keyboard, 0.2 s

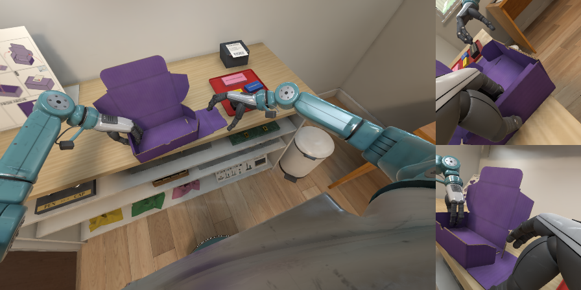R 8 450 399, -61 76 -23, -70 -37 61, 83, tips 15 -2 124, 21 96 125, 4 96 125. L -297 499 328, 3 100 2, -94 4 -33, 3, tips 17 -39 123, 22 -58 125, 4 -56 124. Base. Camera 529, 0 84 53, 100 0 0

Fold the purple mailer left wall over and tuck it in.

L> x3
